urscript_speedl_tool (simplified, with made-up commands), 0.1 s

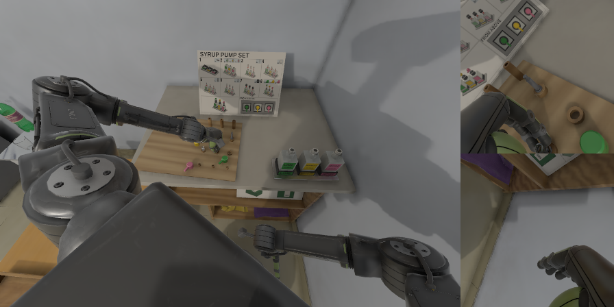R 196 732 52, 23 75 -62, 59 40 70, 96, tips 15 -12 123, 21 106 124, 4 106 125, -13 107 122, -28 104 102. L -63 584 462, 1 100 -1, -48 -1 -88, 4, tips 15 -37 124, 24 -55 125, 6 -57 125, -10 -40 64, -21 -39 58. Base. Head 37 53. Camera 1418, 0 80 60, 100 0 0

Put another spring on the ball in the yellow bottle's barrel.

right: speedl(in_tool([0.000, 0.000, 0.000, 0.00, 0.00, 0.00]), a=5)
right: rq_move(0)
right: set_thumb([0.000, 0.000, 0.000])
right: set_index([0.000, 0.000, 0.000])
right: set_middle([0.000, 0.000, 0.000])
right: set_ring([0.000, 0.000, 0.000])
right: set_little([0.000, 0.000, 0.000])
left: speedl(in_tool([0.008, -0.005, -0.097, 0.00, 0.00, 0.00]), a=5)
left: rq_move(255)
left: set_thumb([0.007, 0.017, 0.000])
left: set_index([0.000, 0.000, 0.000])
left: set_middle([0.000, 0.000, 0.000])
left: set_ring([0.000, 0.000, -0.021])
left: set_little([0.000, 0.000, 0.000])
set_base([0.000, 0.000, 0.00])
set_head([0.00, 0.00])
